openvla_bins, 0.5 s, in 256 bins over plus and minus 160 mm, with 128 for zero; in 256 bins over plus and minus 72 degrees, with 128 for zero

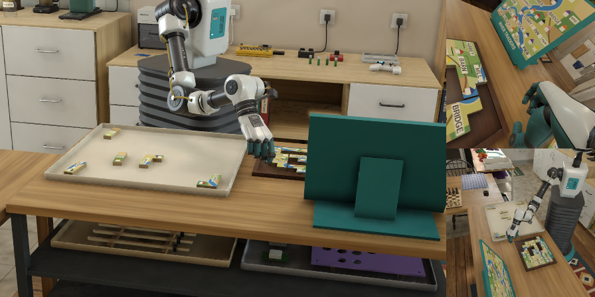R 107 38 1778, -2 93 36, 47 33 -82, 23, tips 17 21 106, 17 73 108, 6 43 74, -10 40 66, -21 39 59. Base. Camera 708, 3 -94 -35

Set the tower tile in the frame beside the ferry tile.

63 142 98 128 74 108 61 128 128 128 128 128 128 128 128 128 128 128 128 128 128 128 128 128 128
